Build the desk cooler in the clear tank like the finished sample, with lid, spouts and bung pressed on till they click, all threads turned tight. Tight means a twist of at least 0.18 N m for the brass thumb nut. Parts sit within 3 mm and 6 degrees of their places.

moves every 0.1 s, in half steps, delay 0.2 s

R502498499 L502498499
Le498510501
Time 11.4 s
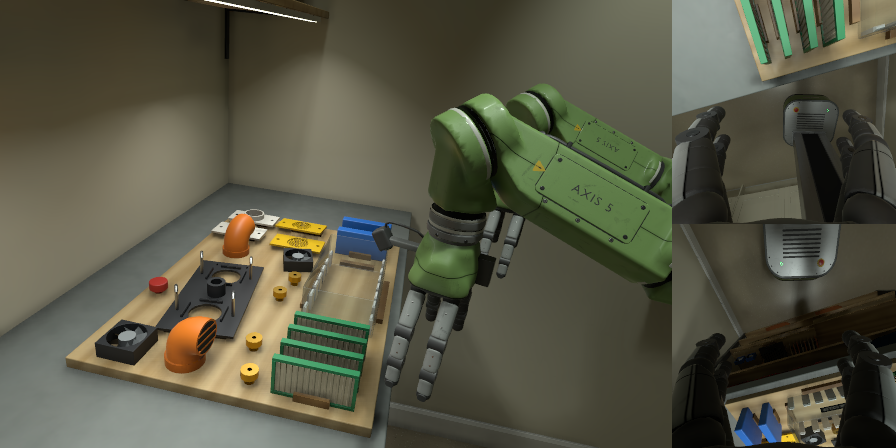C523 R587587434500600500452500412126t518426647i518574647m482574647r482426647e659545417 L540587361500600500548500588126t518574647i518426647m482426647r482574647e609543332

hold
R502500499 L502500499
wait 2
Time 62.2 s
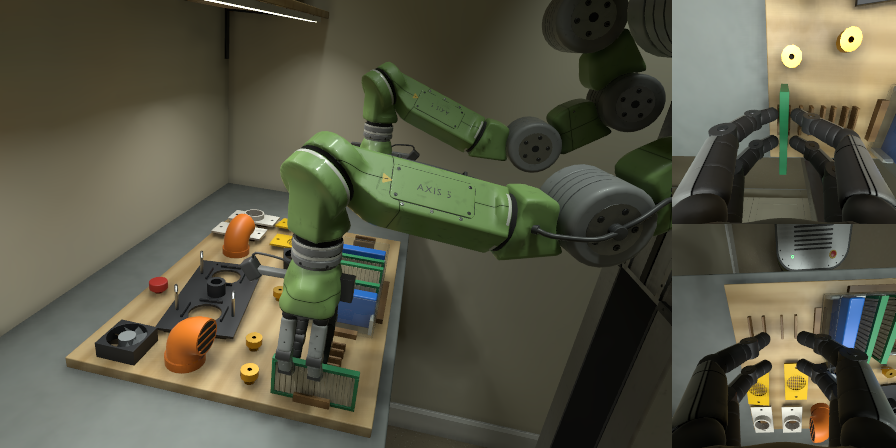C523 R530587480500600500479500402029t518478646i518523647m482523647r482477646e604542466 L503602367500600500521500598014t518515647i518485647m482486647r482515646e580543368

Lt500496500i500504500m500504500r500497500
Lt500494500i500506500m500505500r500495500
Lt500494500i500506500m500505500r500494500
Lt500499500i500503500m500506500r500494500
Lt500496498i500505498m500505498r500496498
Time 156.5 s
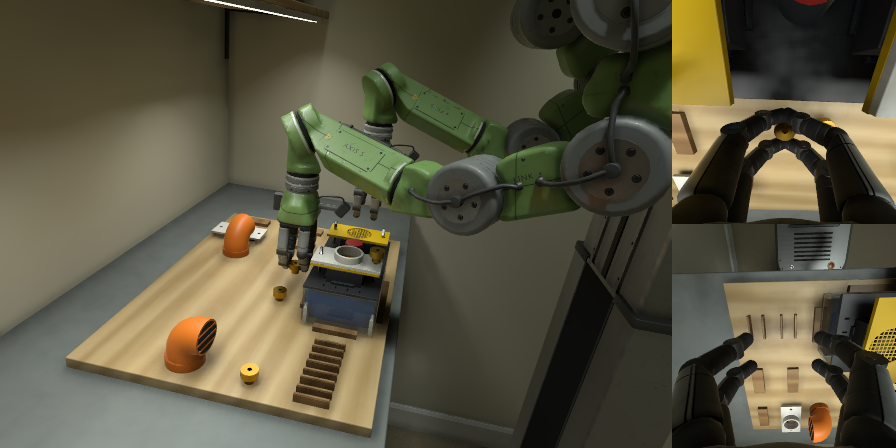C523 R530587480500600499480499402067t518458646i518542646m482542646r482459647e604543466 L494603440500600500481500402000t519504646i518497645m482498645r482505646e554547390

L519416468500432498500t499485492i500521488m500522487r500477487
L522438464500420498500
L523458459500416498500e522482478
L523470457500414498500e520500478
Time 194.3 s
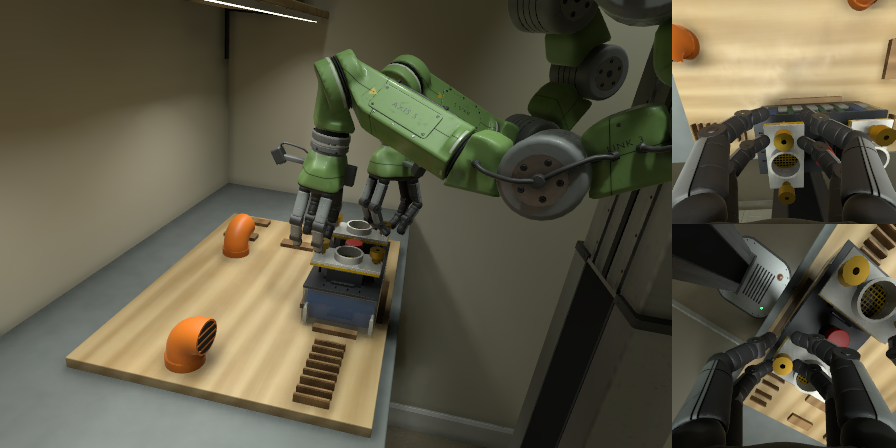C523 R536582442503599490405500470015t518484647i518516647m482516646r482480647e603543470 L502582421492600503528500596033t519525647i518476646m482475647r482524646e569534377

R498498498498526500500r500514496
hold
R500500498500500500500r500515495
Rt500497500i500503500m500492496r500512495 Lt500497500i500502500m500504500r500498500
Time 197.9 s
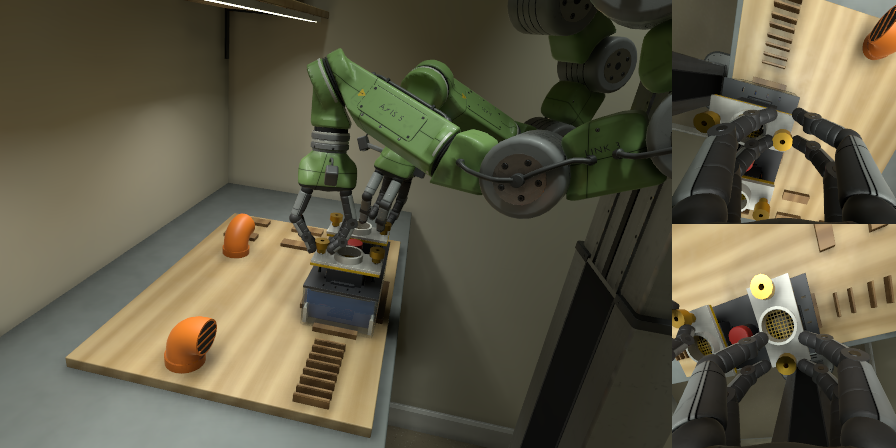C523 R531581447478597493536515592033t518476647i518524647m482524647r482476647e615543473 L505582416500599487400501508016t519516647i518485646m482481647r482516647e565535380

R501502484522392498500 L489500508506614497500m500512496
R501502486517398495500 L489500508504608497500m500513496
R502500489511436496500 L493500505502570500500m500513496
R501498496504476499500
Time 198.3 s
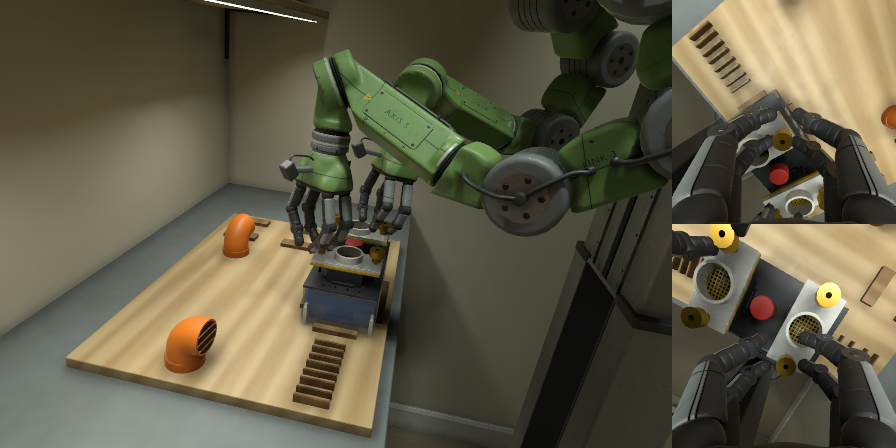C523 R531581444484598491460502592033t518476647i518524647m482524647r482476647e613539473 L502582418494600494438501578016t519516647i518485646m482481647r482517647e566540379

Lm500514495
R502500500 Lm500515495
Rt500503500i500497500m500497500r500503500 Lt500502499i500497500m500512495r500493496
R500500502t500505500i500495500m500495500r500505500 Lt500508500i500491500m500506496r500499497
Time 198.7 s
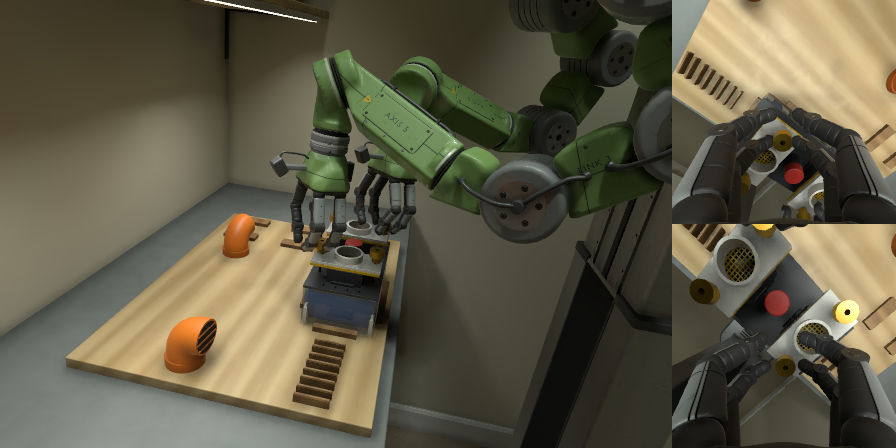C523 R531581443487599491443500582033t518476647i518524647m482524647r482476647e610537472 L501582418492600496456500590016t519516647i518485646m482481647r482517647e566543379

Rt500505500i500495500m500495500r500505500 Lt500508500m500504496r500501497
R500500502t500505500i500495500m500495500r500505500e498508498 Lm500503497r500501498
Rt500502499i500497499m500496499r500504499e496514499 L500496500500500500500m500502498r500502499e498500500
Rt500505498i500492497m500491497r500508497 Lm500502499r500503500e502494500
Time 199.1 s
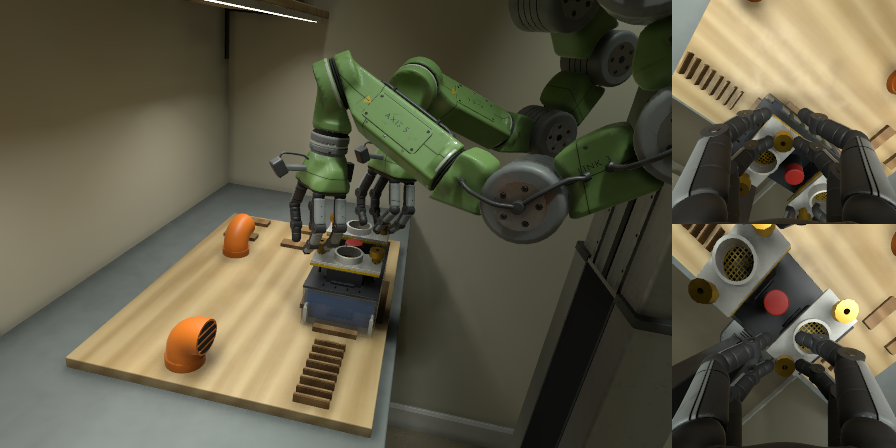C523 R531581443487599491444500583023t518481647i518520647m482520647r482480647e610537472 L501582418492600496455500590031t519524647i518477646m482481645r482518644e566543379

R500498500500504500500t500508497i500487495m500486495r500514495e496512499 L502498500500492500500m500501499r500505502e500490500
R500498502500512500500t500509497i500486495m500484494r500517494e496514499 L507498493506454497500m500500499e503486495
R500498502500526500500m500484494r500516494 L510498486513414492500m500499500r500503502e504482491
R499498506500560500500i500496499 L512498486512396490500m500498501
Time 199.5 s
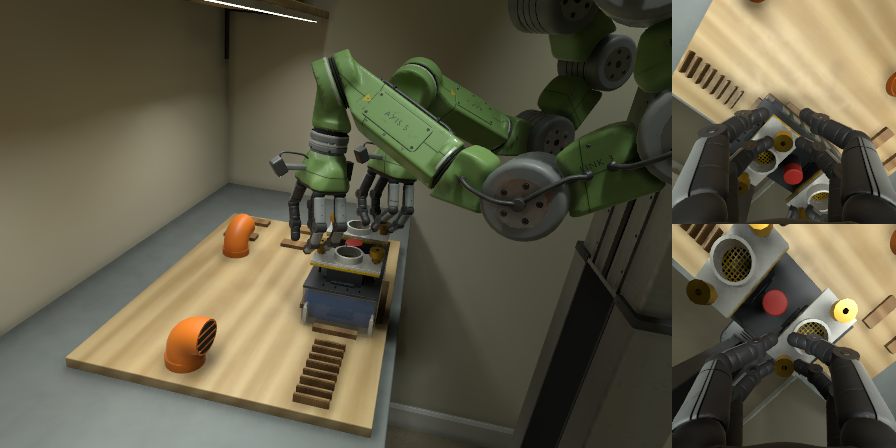C523 R531581443487599491445500584005t518488644i518509643m482517646r482482646e610539472 L501582418493600496451500587033t519525647i518476646m482480645r482522645e566542378

R498498511500594500500t500493503i500511505m500499500r500502500 L512500490508392486500m500497502
R501500514500610500500 L515502493501392486500m500497502
R502500514500614500500m500498500r500503500 L516500497495392485500
R506500513500614500500t500498501m500496500 L516500501491394485500e489474506
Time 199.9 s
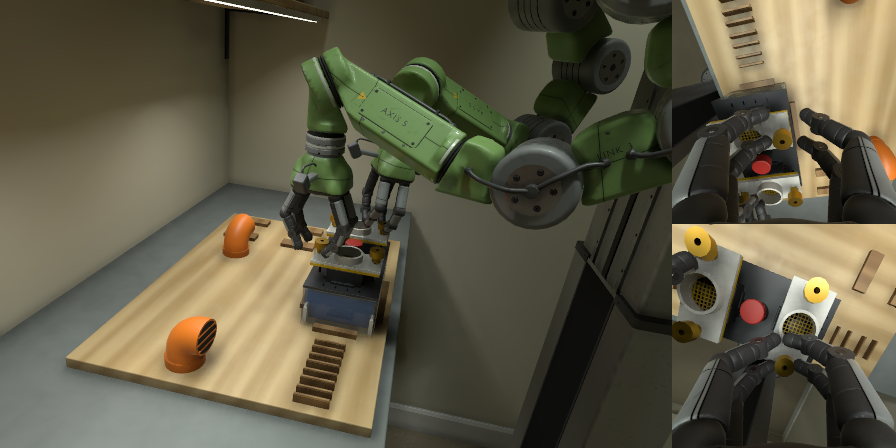C523 R530581445484599498493500600006t518487645i518510644m482518647r482482647e609542472 L504582416502600501405502530033t519525647i518476646m482478646r482525647e567537377

R508500511500614498500r500504499 L515498503491394483500m500499500e487488506
R510500510500612498500m500495499r500505499 L513498504491392483500e487494504
R512500508500612500500m500494498 L511498506493392483500e488494502
R515500505500614498500m500493498r500505499e489502496 L510498508493392483500e494496499
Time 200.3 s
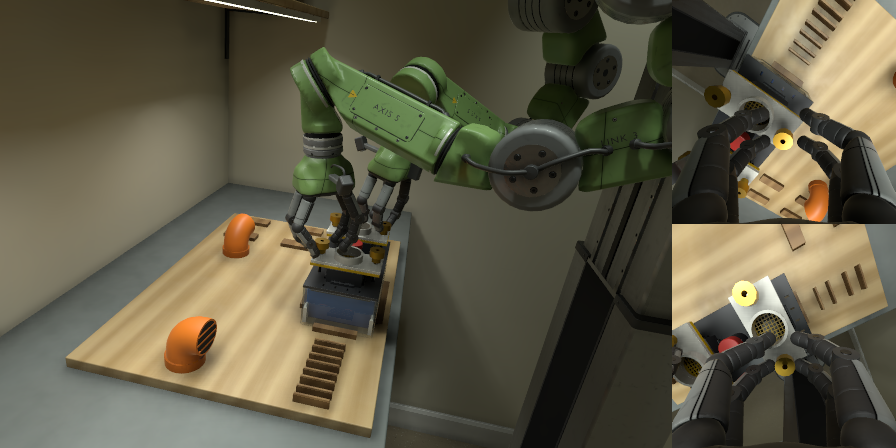C523 R531581449488599510568501573016t518484646i518515646m482519648r482482647e606544472 L507581416513599501412512455033t519525647i518476646m482476647r482525647e565532378

R514500501498614498500r500505499 L508496511495392485500e496500499
R514500499496614499500m500492498r500506499 L506496511495394485500
R516500497494614499500 L504498511495394483500e505504495
R515500493492612501500m500490497r500505498 L502496510493392483500e505512495
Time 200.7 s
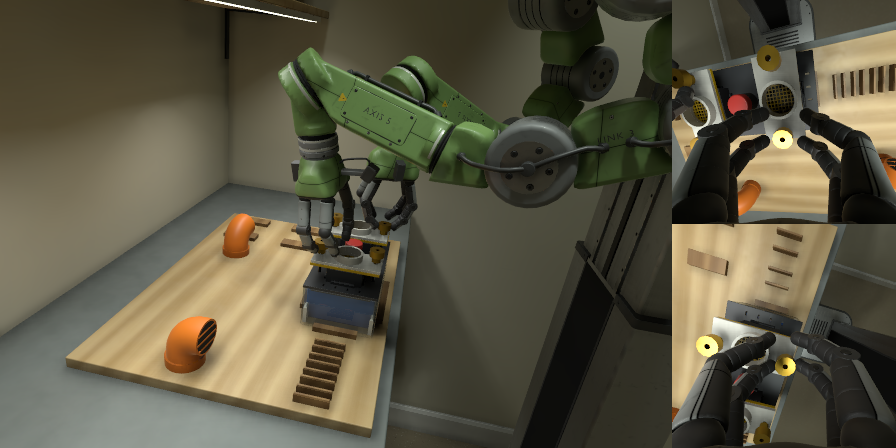C523 R535581450501599513599501489016t518484646i518515646m482520648r482483647e602543470 L509581419521597512481516403033t519525647i518476646m482475647r482525647e564531377

R515502491494612503500 L498496511493392485500e509516492
R512500488496614503500m500490496 L496496511493392485500e515508491
R510500486498614500500m500489496r500506498 L494496509493394485500e515508491
R505498485498614500500 L492496510493394485500e517506493
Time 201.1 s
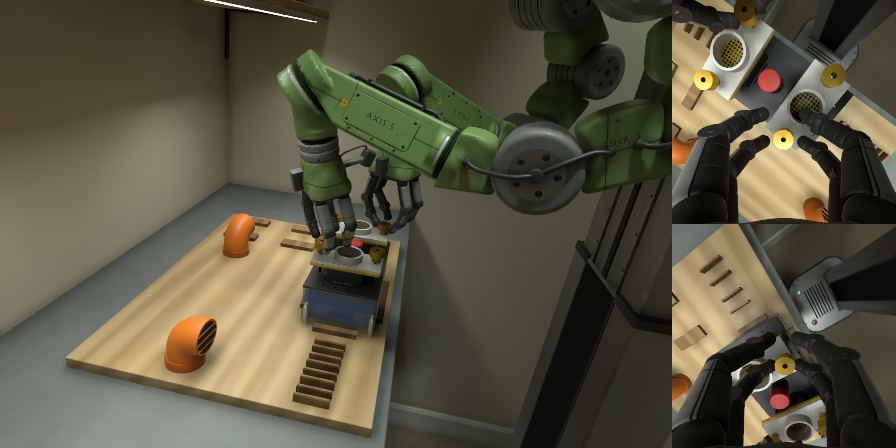C523 R538582449507600506568500426016t518484646i518515646m482519648r482483647e603542470 L509580421519596521548510413033t519525647i518476646m482475647r482525647e565532376

R503498483500612500500r500508497 L489500508492392487500e517508493
R499498484500612500500m500489496e502492500 L487500506490392488500e513506496
R495498485500614500500e506488501 L488502502487394486500e510504498
R493500485500614500500r500509497e504498501 L488504500487394484500e504502499
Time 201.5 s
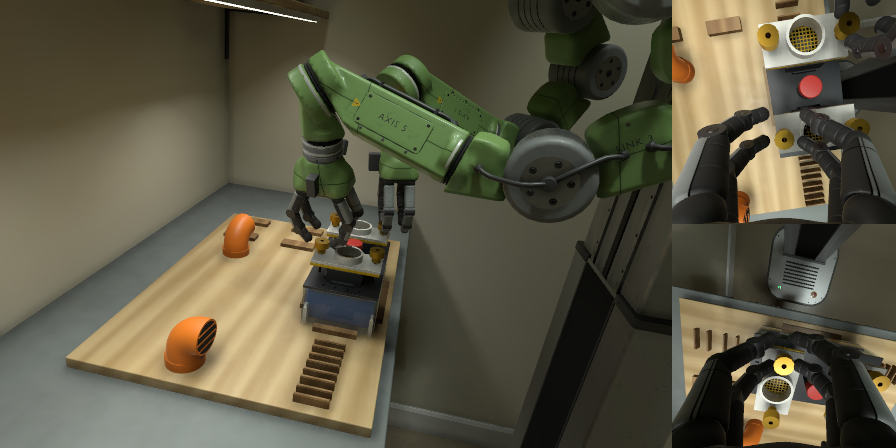C523 R539582445509600500492500400016t518484646i518515646m482517647r482482647e603542470 L506580424509596527596498472033t519525647i518476646m482475647r482525647e568534375

R492498487498614500500m500489496r500510497e502510500 L487504498487394486500e502500502
R488498490498614500500e502514500 L489502496484392491500e501500504
R486498492498614500500m500489496r500511496e502516500 L491502494479392494500
R487498496496614499500r500512496 L492502491477392498500
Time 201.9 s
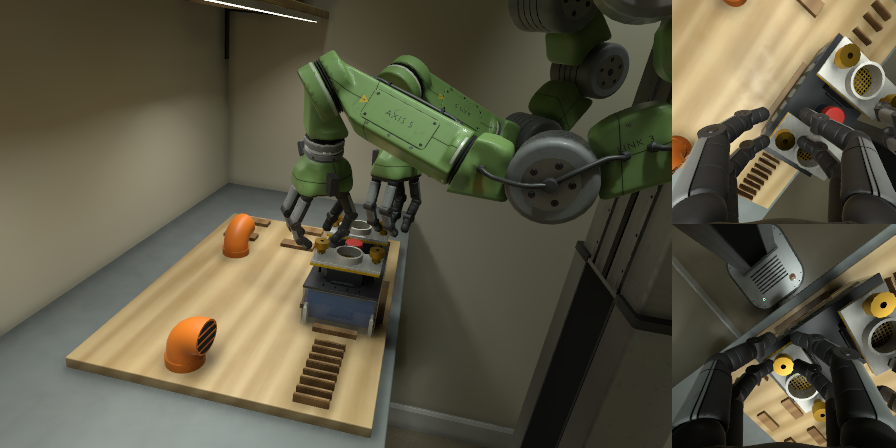C523 R537582442506600493421500438016t518484646i518515646m482517647r482481647e604541470 L503581423501598521587489547033t519525647i518476646m482475647r482525647e569534375

R487498498494606499500 L494502491480400502500
R492498499496568501500r500513496 L499500494488436502500
R498498498498526500500 L502500498496474503500
Rr500514495
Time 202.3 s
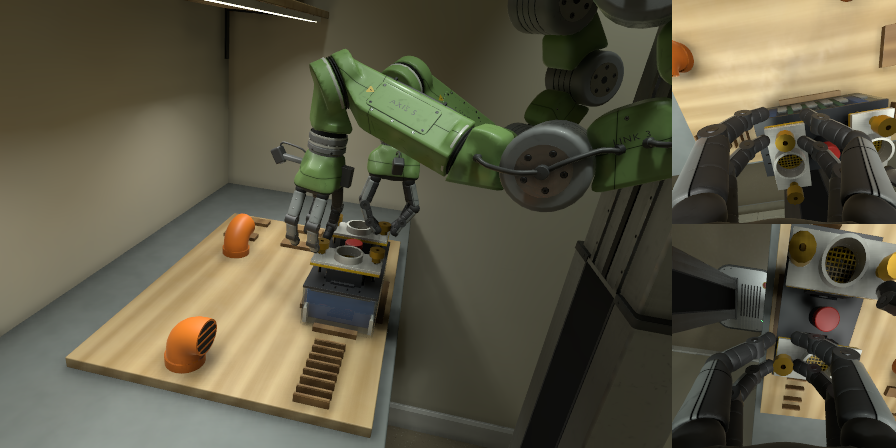C523 R534582441499599488401500511016t518484646i518515646m482516647r482481647e604546470 L501582421493600503533500594033t519525647i518476646m482475647r482525647e569531376

Rm500489496
Rt500497500i500504500m500492496r500511495 Lt500497500i500502500m500503500r500497500
Rt500492500i500509500m500499497r500505496 L502498500500502500500t500495500i500505500m500505500r500495500
Rm500500497r500504496 L502500500500504500500t500495500m500505500r500495500
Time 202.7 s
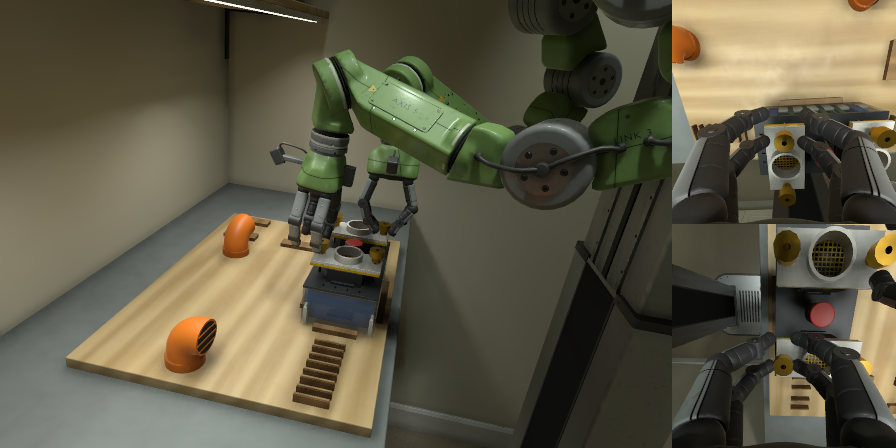C523 R534582442498599487401500515016t518484647i518516647m482517647r482481647e604548470 L501582421492600502528500596033t519524647i518476646m482475647r482524647e569531376

Rm500501498r500503497 L500500500502504500500t500495500i500505500m500505500r500495500
Rm500501499r500502498 Lt500496500i500505500m500505500r500495500
Rm500502500r500502499 L502498500500502500500t500498499i500504499m500504499r500496499
R502498500500492502500m500504501r500501499 L502500500500504500500t500495497i500508496m500509496r500490496
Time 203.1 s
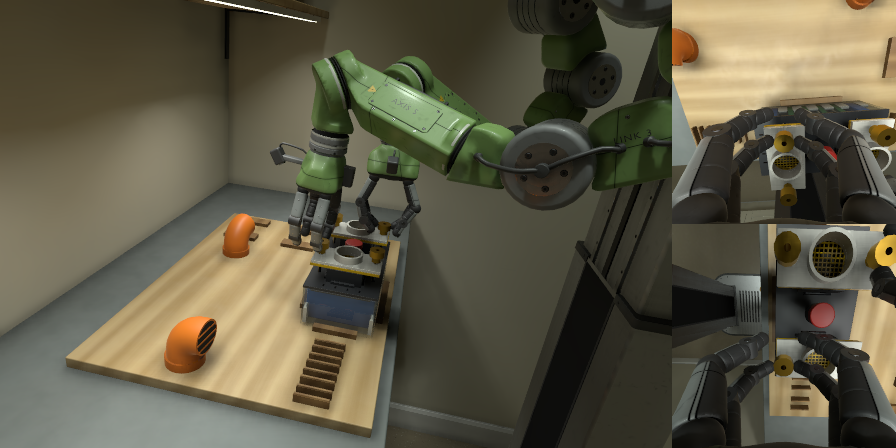C523 R534582441498599487401500515032t518476647i518524647m482518644r482481645e604548470 L501582421492600503530500595021t519518647i518481646m482481647r482520647e569531376

R508496501497456507500m500505502r500501500e515486503 L502500502500512500500t500491496i500513495m500515494r500484494
R516496501494418511500r500499500 L503498504500526500500i500511496m500515494r500484494
R519498503491398518500r500499501 L505498507500560500500
R519500507492394522500r500499501 L510498508500594500500i500502499r500485494
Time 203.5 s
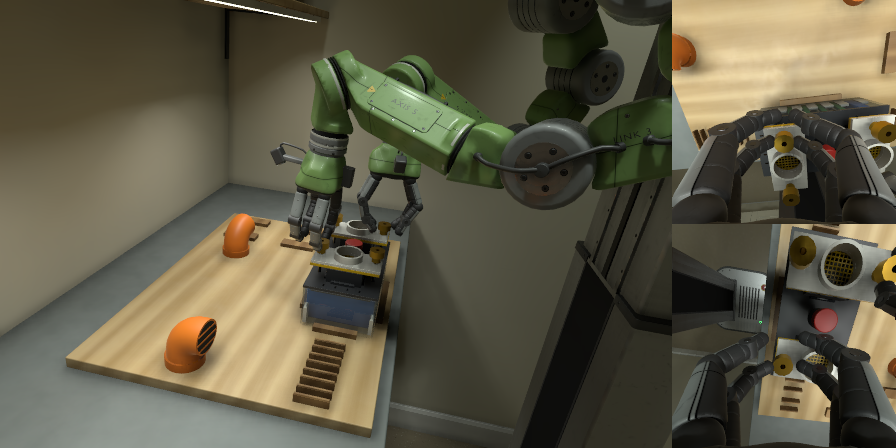C523 R535581441498599486400497494032t518476647i518524647m482523646r482479645e605547470 L501582422492600503536500593003t519510643i518492643m482483646r482518646e569531376

R516500509498394521500r500498501 L512498510500610502500t500507504i500490505m500501501r500498501
R512502510503394518500r500498501 L514498508502612502500r500497500
R508502511507394515500r500498501 L517498503504614501500
R506502511509394515500 L516500499506614501500m500503500r500495499
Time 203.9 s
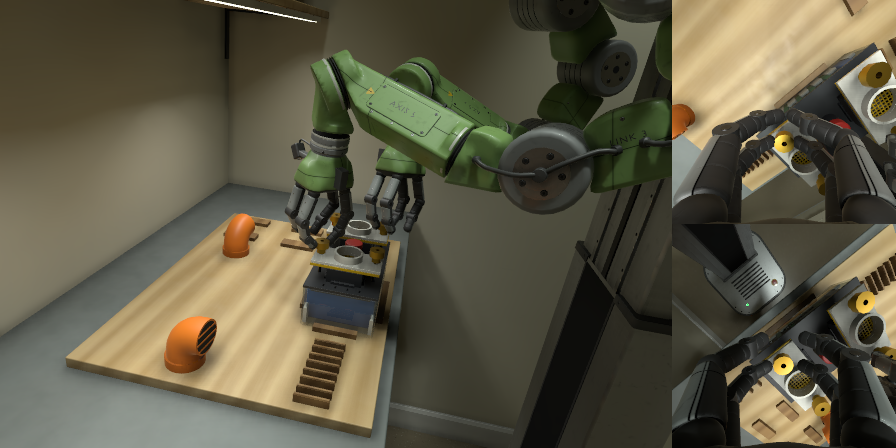C523 R538581443498598480433484427032t518476647i518524647m482524646r482478646e611543471 L503582424495600508586500551007t519512645i518490644m482482647r482519647e569532377

R504502511511394516500 L515500495506614501500t500501500
R502500514511394516500e500492502 L515500493506614499500i500499500m500504499r500494499
R498498513509394517500e498500500 L513500492506612497500r500493498
R496498513509394515500e498498500 L510500490504612497500r500492498
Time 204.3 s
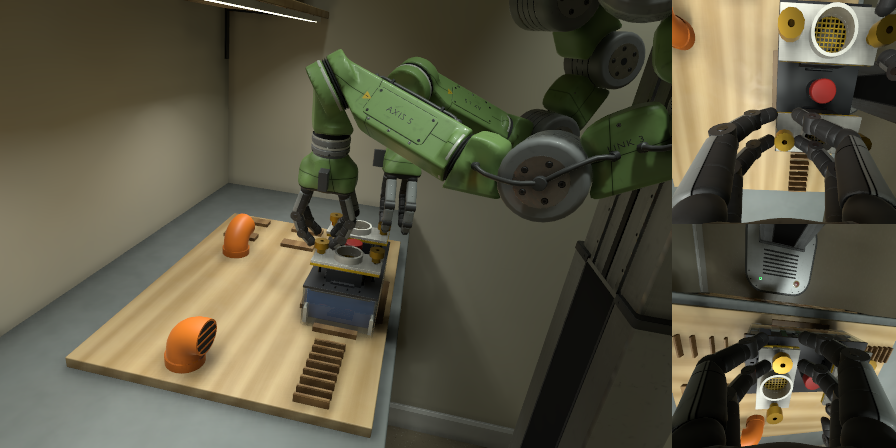C523 R539582446500599486505486401033t518476647i518524647m482524646r482476647e612539471 L507582424504599513596500472015t519516647i518485647m482482648r482519648e569534376

R492498512511394514500e496496501 L508498488500614498500m500505498
R489500508513394514500e496500503 L506500487500614500500r500492497e484490511
R489500506515394514500e496504503 L503500485500614500500r500491497e488484510
R489500504517394513500e499506504 L501500484500614500500m500505498e492484510
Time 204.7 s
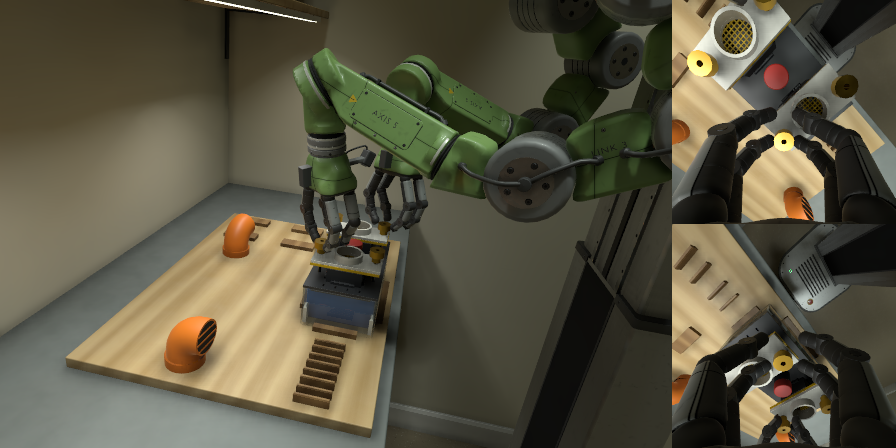C523 R538581449498600492574496433033t518476647i518524647m482524646r482476647e611538471 L509582422514599507545500410016t519516647i518484647m482482647r482519648e565536378

R488500502517396515500e503508506 L499500486498612500500m500506498r500491497e494490509
R487500498515396516500e507512507 L496498487498612500500m500507498r500491497e497492507
R487498496513396516500 L494498487500614500500r500491497e499498506
R489498496511394516500 L490498490500614500500m500508497e504504501
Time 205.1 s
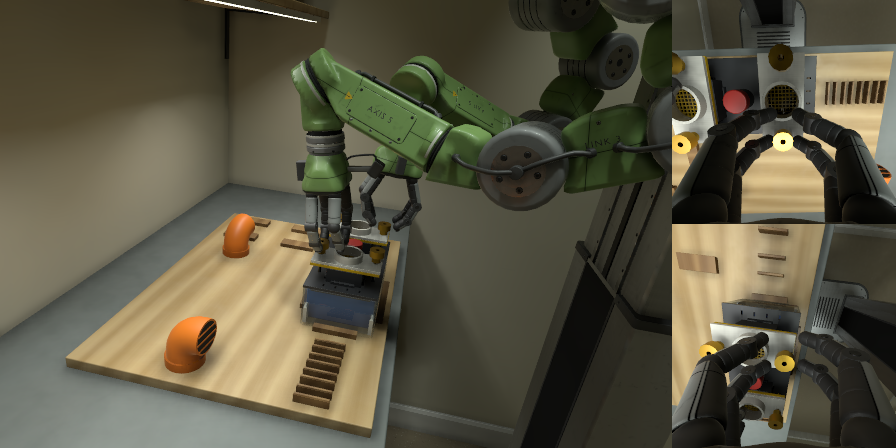C523 R535582450490600500599510503033t518476647i518524647m482524646r482476647e611539472 L509582418515599495465500406016t519516647i518484647m482481647r482518647e563533380

R491498494509394517500 L488500492500612502500m500509497r500491497e508506501
R492496491509394517500 L489500494502612502500e511506496
R494496487509396515500 L487500496504614501500m500510497r500491497e515512491
R496498487510396512500 L487500498504614501500m500511496r500491496
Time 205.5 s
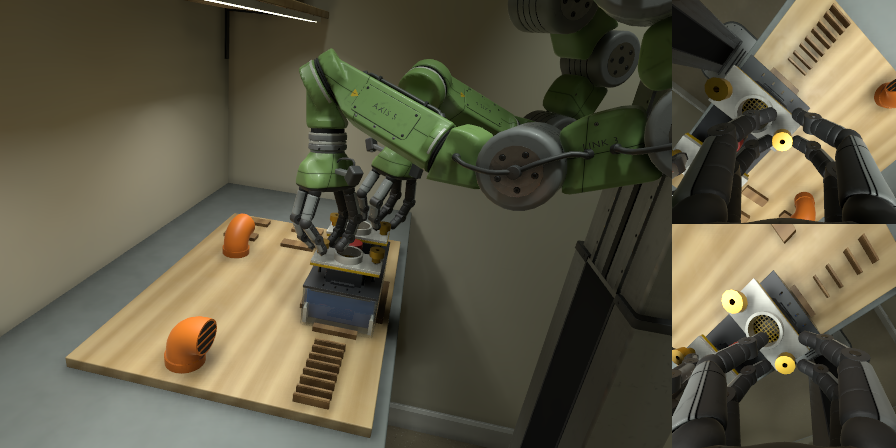C523 R532581448480598496567516572033t518476647i518524647m482524646r482476647e615540473 L507582416506599486408500462016t519516647i518484647m482481647r482517647e564533381

R497500484516394509500 L486500501506614501500
R497498484521394504500 L486500502508614499500m500512496r500490496
R501500484522392498500 L487500506506614497500
R503502483519400494500 L489498508504606497500m500513496
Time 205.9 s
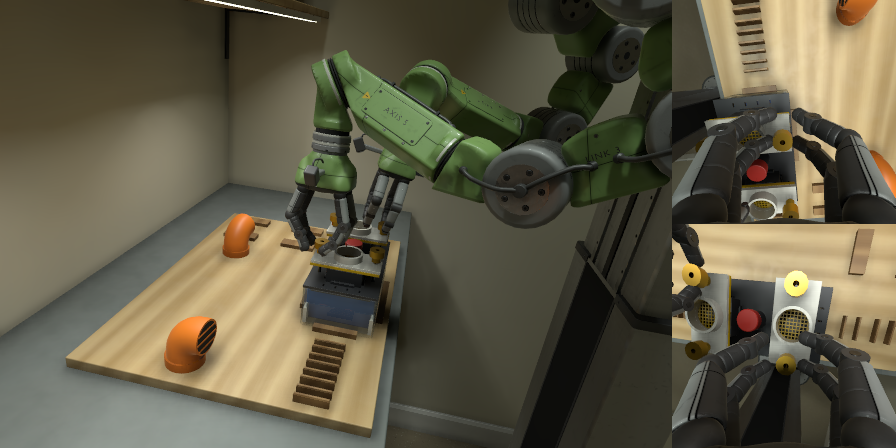C523 R531581445479597490497510599033t518476647i518524647m482524646r482476647e616538473 L503582416496599490409500542016t519516647i518484647m482481647r482517647e566538379

R502502489511436496500 L493498505502568500500
Lm500514496
R502498500
Lm500514495r500489496
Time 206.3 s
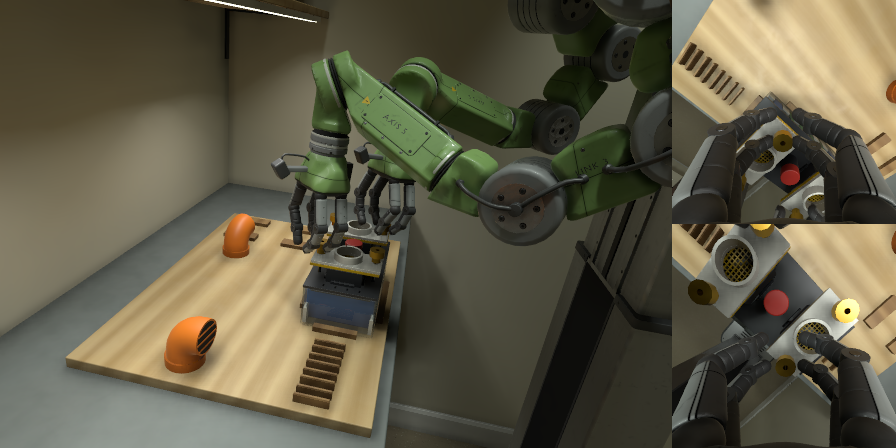C523 R531581443487599491443500582033t518476647i518524647m482524646r482476647e611534472 L502582418493600496450500586016t519516647i518484647m482481647r482517647e566544379

Rt500503500i500497500m500498500r500503500 Lt500503500i500497500m500512495r500492496
R500500500t500505500i500495500m500496500r500505500 L500498498500500500500t500509500i500491500m500505496r500499497
R498500502t500505500r500505500 Lt500508500i500492500m500504496r500500497
Rt500505500i500495500m500496500r500505500e498510500 Lm500503497r500500498
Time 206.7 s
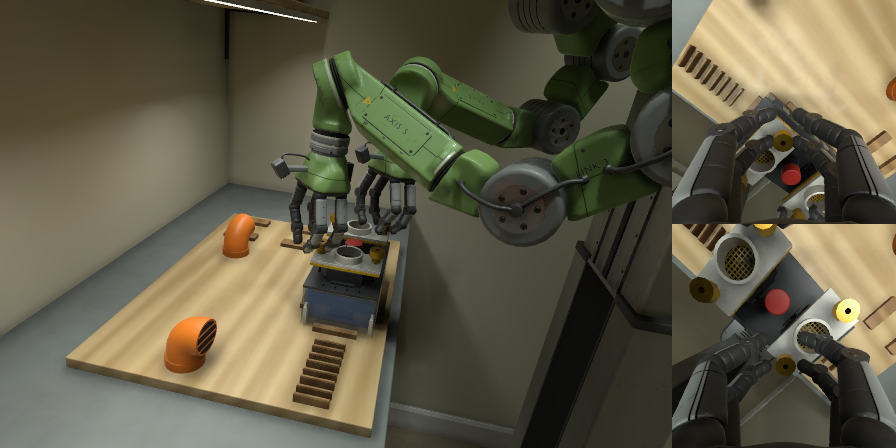C523 R531581443487599491443500582029t518478646i518523647m482523646r482477647e611534472 L502582418493600496450500587020t519518647i518483647m482482647r482517646e566544379

Ri500496500m500496500r500504500 Lm500502498r500501499
R502498500500502502500t500501500i500499500m500499501r500501500 Lm500501499r500502500
R502498500500504502500t500502499i500496499m500496499r500506498 L502498500502492500500m500500499r500502501
R500500502500512500500t500506497i500490496m500490496r500512495 L505498495506456497500m500499500r500504502
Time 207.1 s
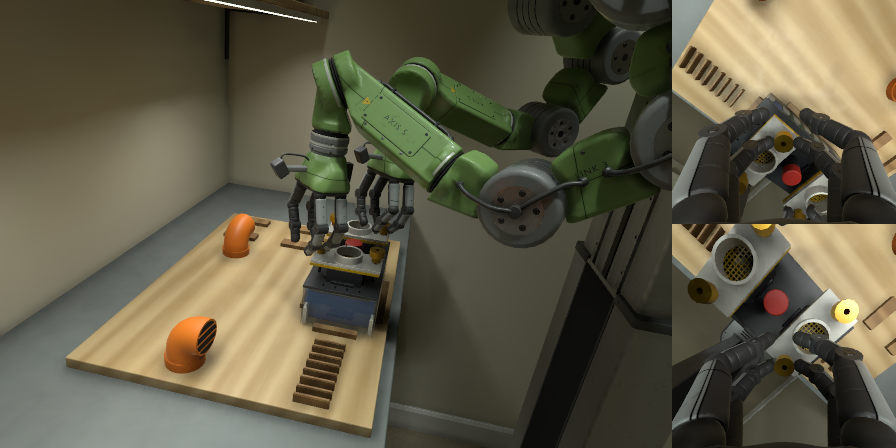C523 R531581443487599491444500583018t518483646i518517647m482519646r482481647e611535472 L501582418492600496450500587033t519525647i518476647m482481645r482520644e566544379

R499500504500526500500t500510496i500485494m500484494r500518493 L510496488511416492500m500498501r500504502
R499500506500560500500m500485494r500517493 L512498486510396488500m500498501
R498498511500592500500i500494497 L514500489508394486500m500497501
R500498512500608500500t500492504i500511505m500498501r500502501 L515500495501394486500m500497501
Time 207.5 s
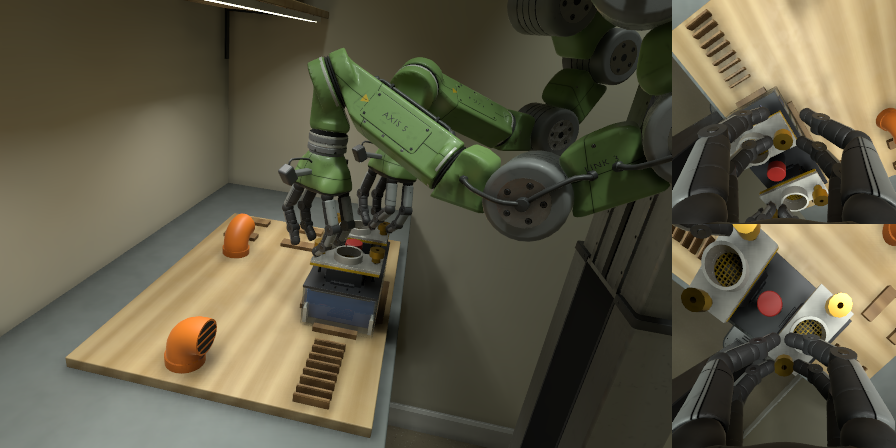C523 R531581444485599493456500590000t518491643i518506642m482517646r482482646e611536472 L503581416497600499420498560033t519525647i518476647m482479645r482523646e566541378

R502498514500612500500r500502501 L516500499495394485500
R506500513500614498500r500502500 L514500501491394483500e489470506
R508502513500614498500m500495499r500503499 L513500504491394483500e487482506
R510500510500612500500r500504499 L511500504491394485500e489492504
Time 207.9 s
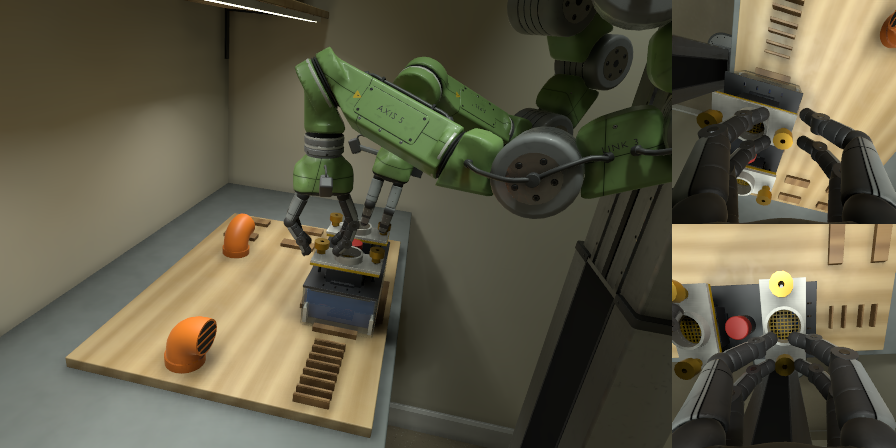C523 R530581447484599505532501595013t518485647i518514646m482519647r482482648e609539473 L506582416508600500401508487033t519525647i518476647m482476646r482524647e566534377

R512500508500612500500m500494499r500504499 L511498506493394485500e492496501
R513500504500612498500r500505499e474518489 L512498508495394485500e494500499
R514500501498612498500m500493498r500505498e478502490 L508496511495394485500e498500498
R514500499494612499500e489488494 L506496511495396483500e499502496
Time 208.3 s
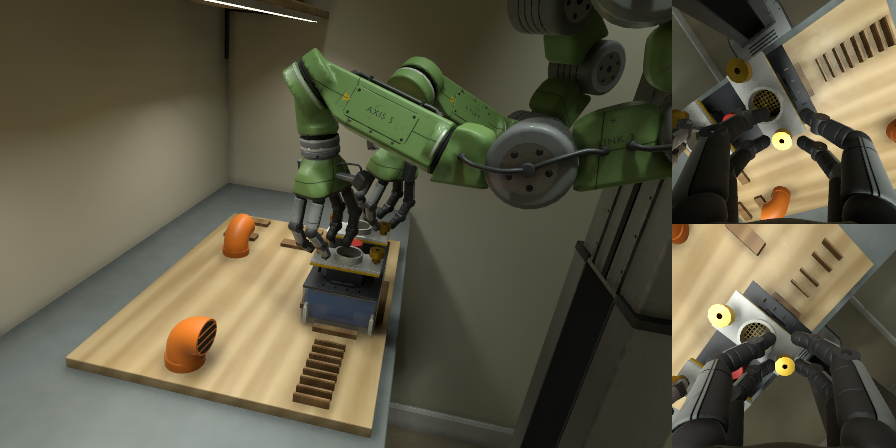C523 R533581450493599514591501541016t518484647i518516647m482519648r482482647e606540471 L508582417518598505439515422033t519525647i518476647m482476646r482524647e564531378

R516500499492612499500m500491497r500505498e497484496 L502494512495396483500e501502496
R515502495492612501500e502492500 L500498512495394483500e507510493
R515500491494612503500m500490497e506494501 L498496511493394485500e511508492
R512500488496614503500m500490497r500506498e504496501 L496496511493394485500e515508491
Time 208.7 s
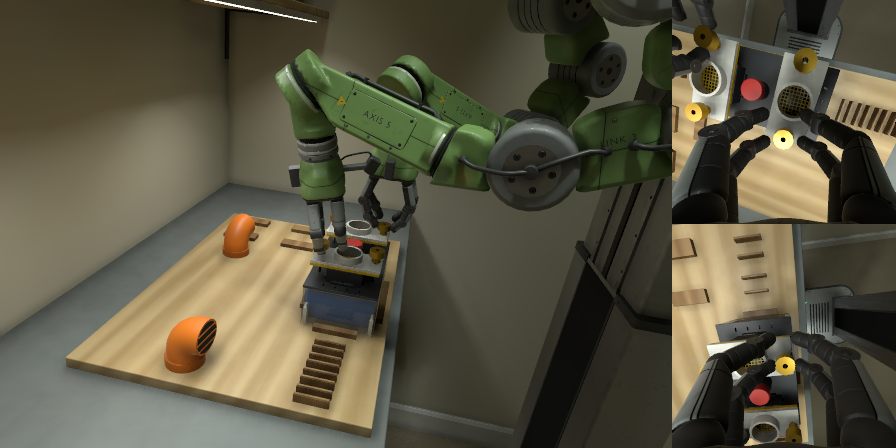C523 R536582450504599510592500462016t518484647i518516647m482519648r482483647e603540470 L509581420521596516512514402033t519525647i518476647m482476646r482524647e564532377

R510498486498612500500m500490496e502496500 L494496509493394485500e517506491
R505498485498612500500m500490496e500498500 L491498508491394485500e517510493
R503498483500612500500m500490496r500507498e500500500 L489498506492394487500e517506493
R499498484500612500500m500490496r500508498e500506500 L489500506490394488500
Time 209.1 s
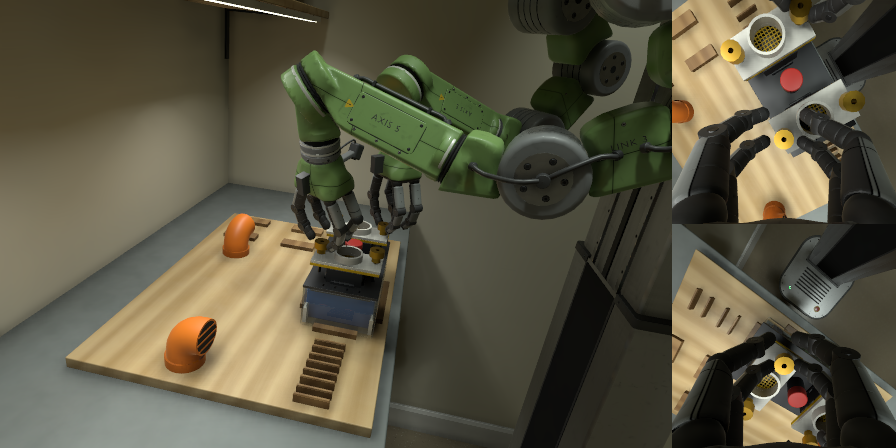C523 R539582447508600503535500406016t518484647i518516647m482518647r482482647e604539470 L508580423515595526579504438033t519525647i518476647m482476646r482524647e567533376

R497498484500612500500m500489496e500510500 L488502502487396486500
R494498487498612500500r500509497e500512500 L488504500487396484500
R492498487498612500500r500510497e502512500 L487504498487394486500
R490498490498614500500m500489496e500514500 L489504496484394491500
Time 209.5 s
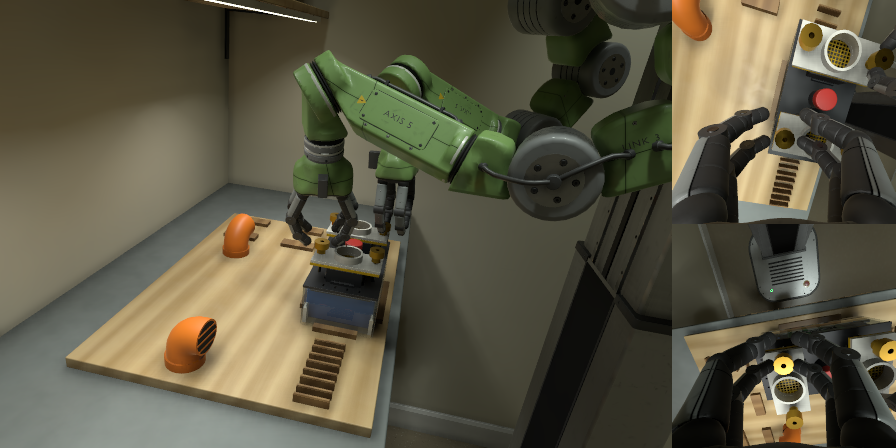C523 R538582444508600497456500410016t518484647i518516647m482517647r482481647e604540470 L505581423505597525599492510033t519525647i518476647m482476646r482524647e570533374

R488498492498614500500r500511497 L491504494479394496500
R487498494496612499500r500511496e502518500 L495502493477394498500
R487498498494604499500r500512496e504514499 L497500492480400502500
R492498499496568499500m500489496 L497500494488436502500
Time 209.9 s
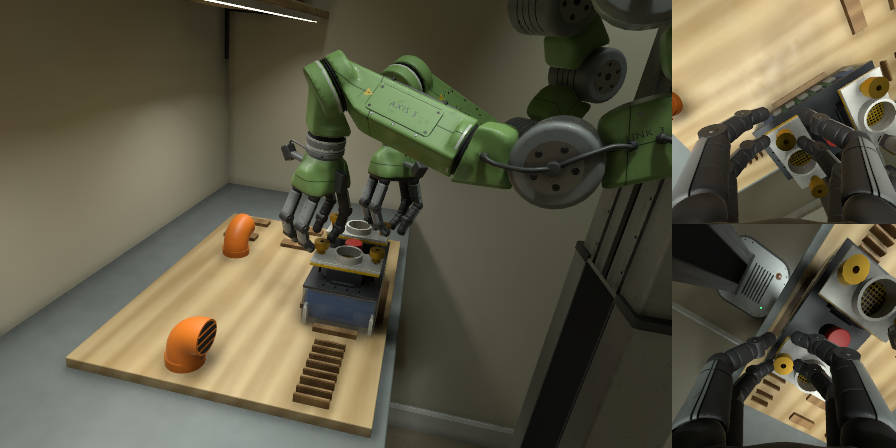C523 R536582442502600491404499471016t518484647i518516647m482517647r482481647e604544470 L502582422496599512563493577033t519525647i518476647m482476646r482524647e570530375

R498498498498528500500r500513496 Le493554505
L500498498500496502500
Rm500488495r500514495
hold
